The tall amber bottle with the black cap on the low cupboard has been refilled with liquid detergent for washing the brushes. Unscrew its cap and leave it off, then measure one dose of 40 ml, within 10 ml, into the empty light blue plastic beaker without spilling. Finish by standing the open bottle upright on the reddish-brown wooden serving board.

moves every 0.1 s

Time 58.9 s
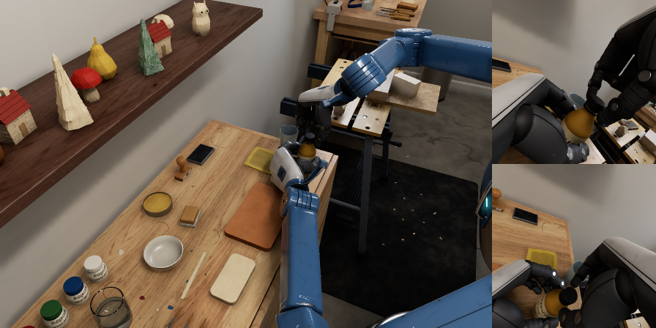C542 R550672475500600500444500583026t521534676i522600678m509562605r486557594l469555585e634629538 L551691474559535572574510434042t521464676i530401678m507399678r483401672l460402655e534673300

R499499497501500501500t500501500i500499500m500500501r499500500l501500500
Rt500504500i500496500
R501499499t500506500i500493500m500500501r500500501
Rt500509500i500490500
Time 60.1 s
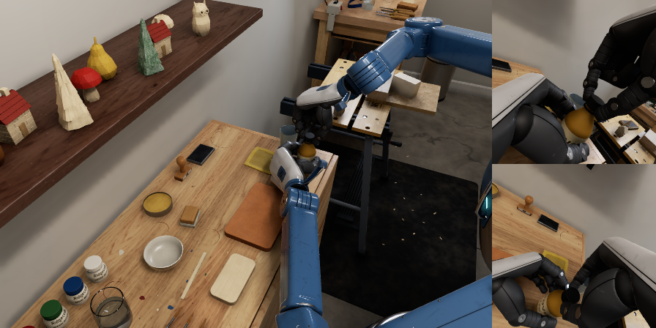C542 R549672474501600502419499558010t522545676i522590677m509561597r486557587l470556578e645622543 L551691474559535572575510434042t521464676i530401678m507399678r483402672l460402655e534673300

R502498500499456501500m500500496r500501496l500501497
R502498500498460501500
R501498500498462501500t499510498m500500496r499501496l500501497e537490507
R501498500498465501500e527479506
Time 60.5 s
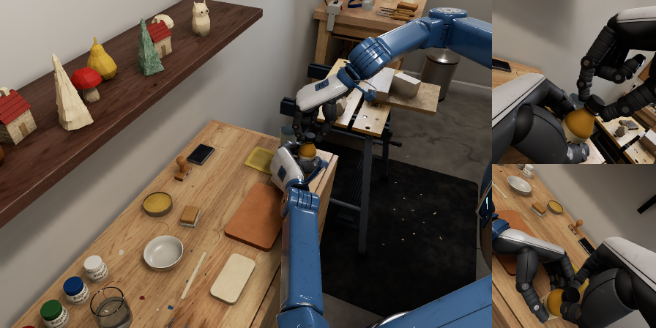C542 R550672474501600503400501501010t522545676i522590677m509561593r486558582l470558575e663617548 L551691474559535572575510434042t521464676i530401678m507400678r483402672l460402655e534673300

R501498500498468501500m500501497r499502498l500501498e519474505
R501498500498469501500e511476503
R501498500498469500500m500502498r500502499l500501499
R501498500499470500500e497494500
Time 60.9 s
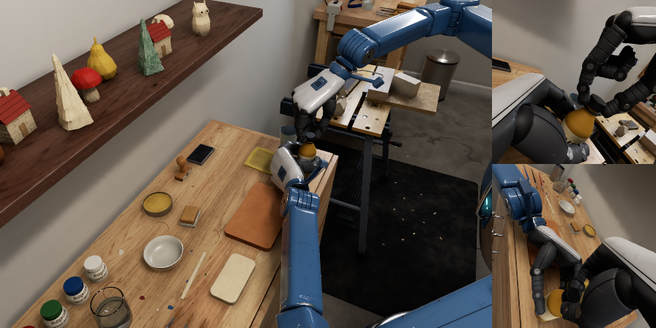C542 R550672475500600502411501455010t522545676i522590677m510563590r486560580l469559573e667608550 L551691474559535572574510434042t522464676i530401678m507400678r483402672l460402655e534673300

R500498499499470501500
R500498499499469500500
R500498499499468499500
R500498499499466499500
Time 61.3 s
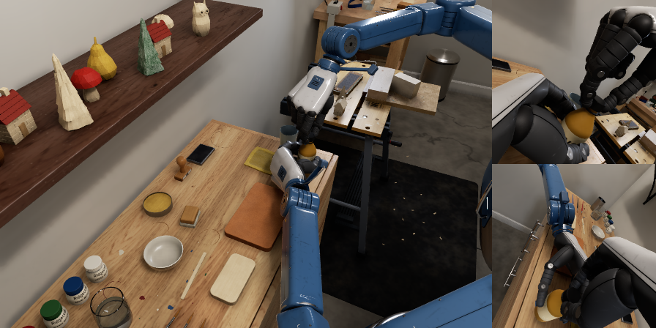C542 R550672475499600502440501420011t522545676i522590677m510564589r486560580l469560572e663608549 L551691475559535572575510434042t522464676i530401678m507400678r483402672l460402655e534673300

R500498498500465499500e469506495
R500498498500461499500
R500497498500456498500
R500497498501451498500e443504484
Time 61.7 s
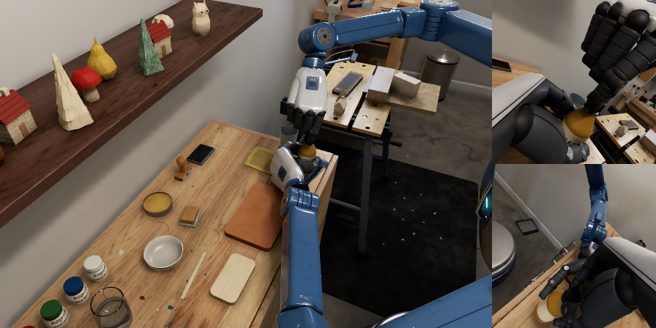C542 R550672475498600501493500400011t521545676i522590677m510564589r486560580l469560572e649612546 L551691474559535572575510434042t522464676i530401678m507400677r483402672l460402655e534673300

R500497498501447498500
R500496497501451498500e444500479
R500496497501460498500e452497480
R501496498502473498500
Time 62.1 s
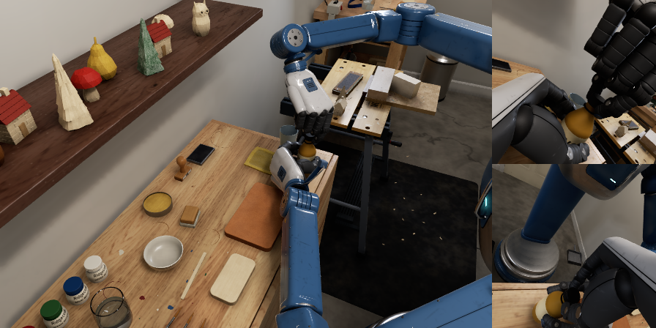C542 R550671475498600499558501419011t521545676i522590677m510564589r486560580l469560572e630611539 L551691474559535572575510434042t522464676i530401678m507400678r483402672l460402655e534673300

R501498498502488498500
R501499499
Li499530490m499517494r501506499
hold
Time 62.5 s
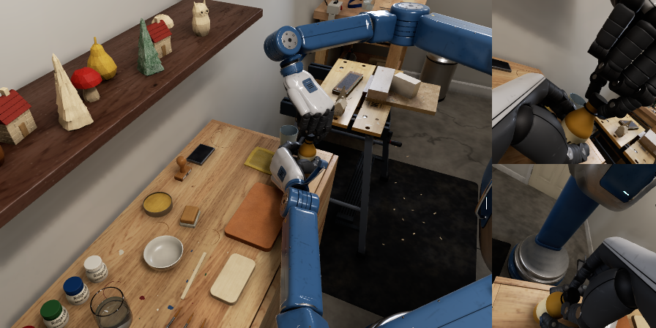C542 R550671475499600500566501425011t520545676i522590677m510564589r486560580l469560572e626611537 L551691474559535572575510434042t522464676i530401678m506400677r483402672l460402655e534673300

R501496499
R501491499500502500500
R501484499500506500500
R502480500500510500500
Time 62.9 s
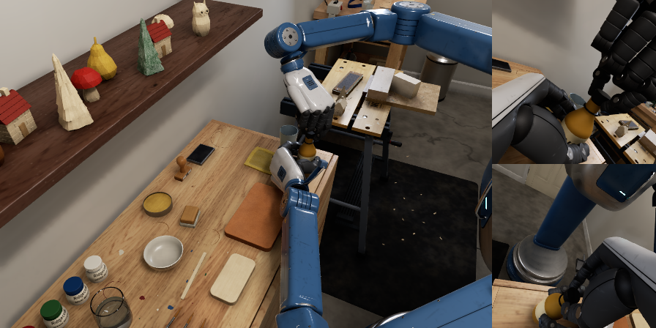C542 R550668475500600501563501423011t520545676i522590677m510564589r486560580l469560572e627610538 L551691474559535572574510434042t522464676i530401678m505400677r483402672l460402655e534673300

R505482502500514500500
R507491503500517500500
R508498505500518500500e524499510
R508500506499518501500e526500510
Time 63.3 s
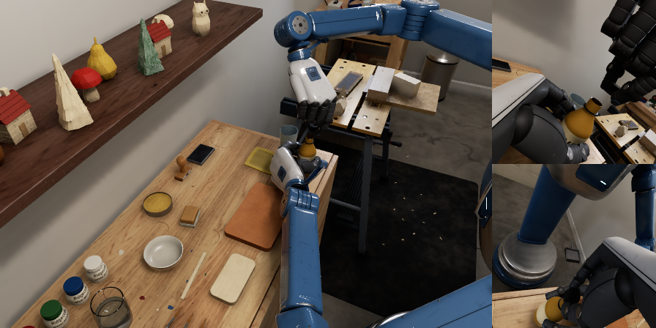C542 R552663476500600502544501410011t520545676i522590677m510564589r486560580l469560572e635608541 L551691474559535572574510434042t522464676i530402678m505400677r483402672l460402655e534673300

R508499505499518501500e525500509
R508500505499519501500
R508500505499519500500
R508499505499518500500
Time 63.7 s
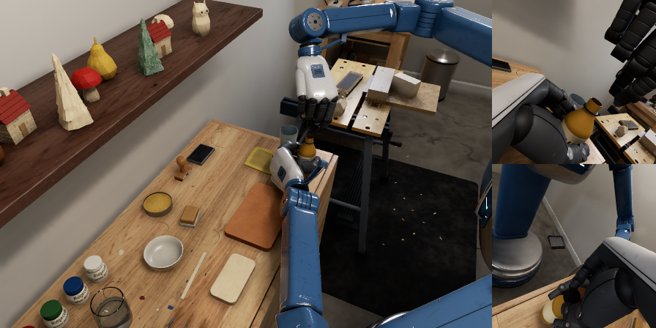C542 R555664479500600501517501401011t520545676i522590677m510564589r486560580l469560572e647608546 L551691474559535572574510434042t522464676i530402678m505400677r483402672l460402655e534673300

R508499505500518501500
R508499505500519501500
R509499505499519501500
R508499505499518501500e526497504
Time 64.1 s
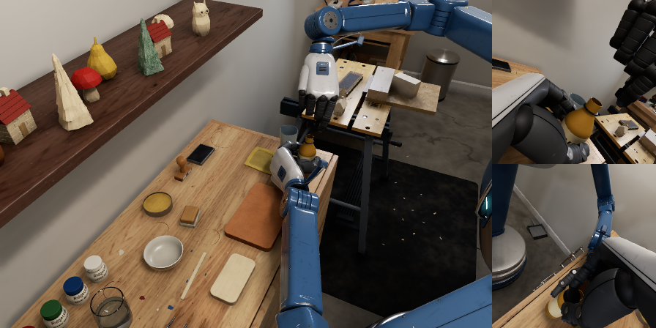C542 R558664482500600501489501401011t520545676i522590677m510564589r486560580l469560572e659608549 L551691474559535572574510434042t522464676i530402678m505400677r483402672l460402655e534673300

R508499505500518501500e527494504
R508499504500518501500
R508500505500518501500
R508498505499518501500
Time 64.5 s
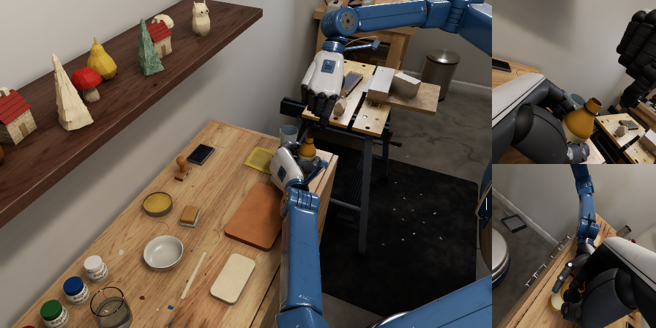C542 R561664484500600501463501407011t520545676i522590677m510564589r486560580l469560572e671606550 L551691474559535572574510434042t522464676i530402678m505400677r483402672l460402655e534673300

R508499505499519500500t502510497r499501499
R508500504500519500500
R507501504500518501500
R506502503500518501500
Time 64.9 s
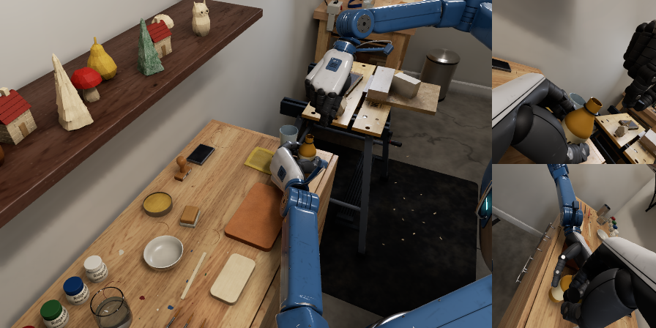C542 R564665487500600501438500421011t521545676i522590677m510564589r485561579l469560572e682605550 L551691474559535572574510434042t522464676i530402678m505400677r483402672l460402655e534673300

R505504503500518501500
R504506503500518501500
R503509502500518500500
R502511501501518500500
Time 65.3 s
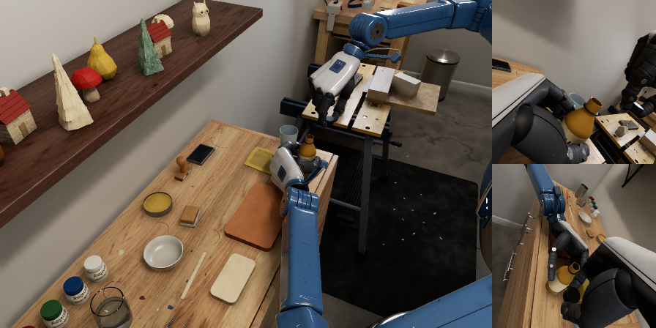C542 R566668489500600500419500441011t521545676i522590677m510564589r485561579l469560572e690605550 L551691474559535572574510434042t522464676i530402678m505400677r483402672l460402655e534673300

R500512500501518501500e504500499
R500513499500518501500e502500499
R500514499500519501500
R499514499501519501500
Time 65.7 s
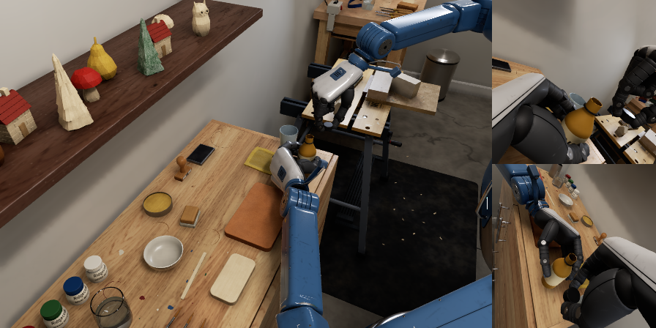C542 R566674489500600500406500466011t521545676i522590677m510564589r485561579l469560572e692606550 L551691474559535572574510434042t522464676i530401678m505400677r483402672l460402655e534673300

R499514499501518500500
R499514500501518500500
R499514500501518500500
R499514499501518501500 Lt501452482m501517493
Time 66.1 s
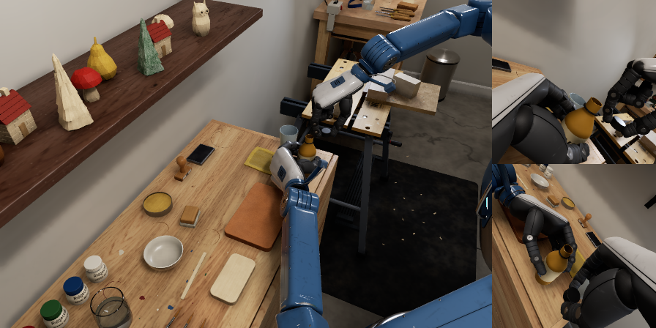C542 R565680490500600500400500492011t521545676i522590677m510564589r485561579l469560572e690608550 L551691474559535572574510434042t522464676i530402678m505400677r483402672l460402655e534673300

R499515499501518501500
R499515500501519500500
R499514500501519500500
R499514499501518500500e478508500
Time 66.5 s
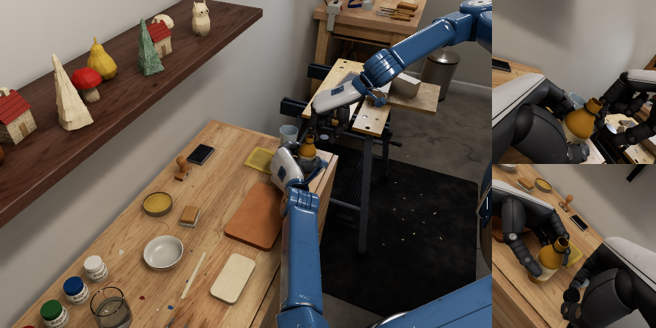C542 R564687490499600500402499520011t521545676i522590677m510564589r485561579l469560572e686612550 L551691474559535572574510434042t522465676i530402678m506400677r483402672l460402655e534673300

R499515499501517500500
R499518500501516499500
R500521499501513499500
R500523499501510500500
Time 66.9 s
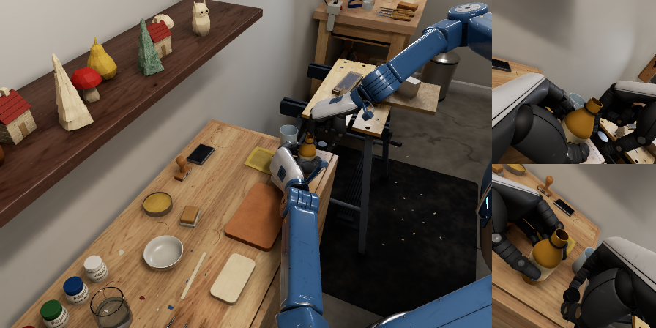C542 R564694491499600500409499542011t521545676i522590677m510564589r485561579l469560572e679617549 L551691474559535572574510434042t522465676i530402678m506400677r483402672l460402655e534673300

R500522499501508500500
R500517499501506500500
R501510498
hold
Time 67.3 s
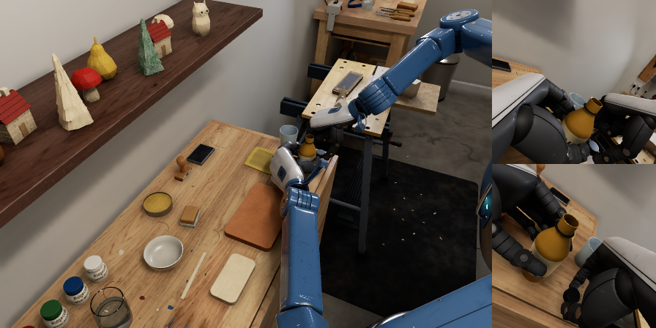C542 R564702491499600501414499550011t521545676i522590677m510564589r485561579l469560572e675621549 L551691474559535572574510434042t522465676i530402678m506400677r483402672l460402655e534673300

hold
hold
R500500499
R500502499
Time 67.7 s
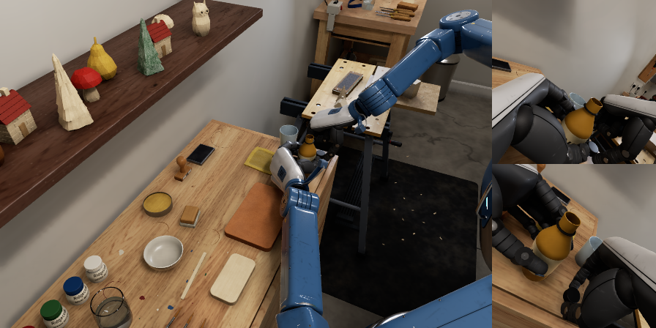C542 R564703491499600501413499550011t521545676i522590677m510564589r485561579l469560572e675622549 L551691474559535572574510434042t522465676i530402678m506400677r483402672l460402655e534673300

R500504499
R500504499
R500504499
R501504499
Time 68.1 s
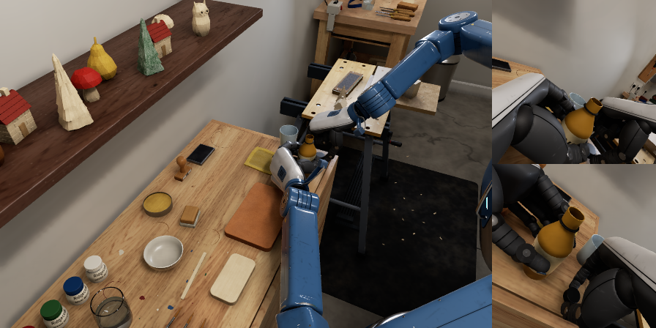C542 R564705491499600501413499550011t521545676i522590677m510564589r485561579l469560572e675623548 L551691474559535572574510434042t521465676i530402678m506400677r483402672l460402655e534673300

R500499499 L501499499
hold
R500499499 L500499499
hold
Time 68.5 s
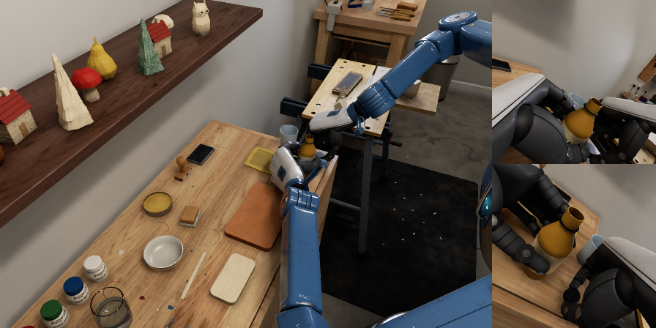C542 R564705491499600501413499550011t521545676i522590677m510564589r485561579l469560572e675623548 L551691474559535572574510434042t521465676i530402678m506400677r483402672l460402655e534673300

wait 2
Rt501508498
Rt500504499i501495499
Rt500499500i500501500
hold
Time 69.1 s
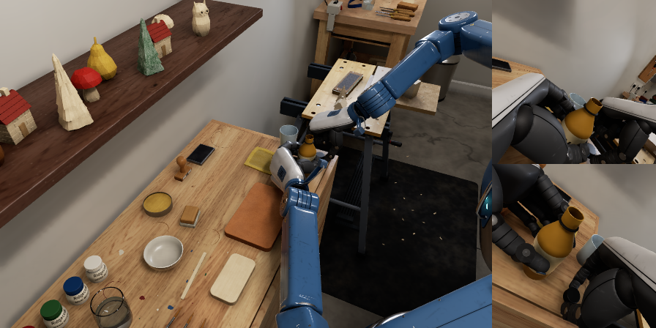C542 R564705491499600501413499550012t521544676i522592678m510564589r485561579l469560572e675623548 L551691474559535572575510434042t521465676i530402678m506400677r483402672l460402655e534673300

Ri500501500
Rt500499500
Rt500498500i500501500
Rt500493500i500505500m500499502r500499501l500499501
Rt500490500i500507500m500499508r500498506l501498505
